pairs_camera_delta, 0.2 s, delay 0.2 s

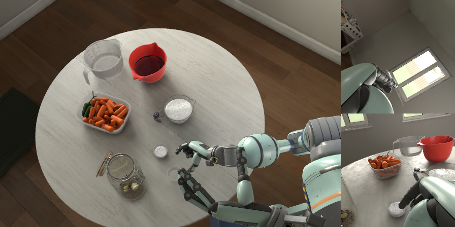R 48 186 1277, -54 63 56, -43 -78 46, 51, tips 15 1 124, 15 91 126, 6 44 74, -10 40 66. L 78 95 622, -34 -84 42, 94 -34 9, 96, tips 15 12 123, 21 -106 124, 4 -106 125, -13 -107 122. Camera 1324, -6 -49 -87

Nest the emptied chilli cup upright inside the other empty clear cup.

R: position x=+10 y=-14 z=-14 grip=+1 thumb thumb_x=+0 thumb_y=+0 thumb_z=+0 index index_x=+0 index_y=+0 index_z=+0 middle middle_x=+0 middle_y=+0 middle_z=+0 ring ring_x=+0 ring_y=+0 ring_z=+0 | L: position x=+0 y=+0 z=+0
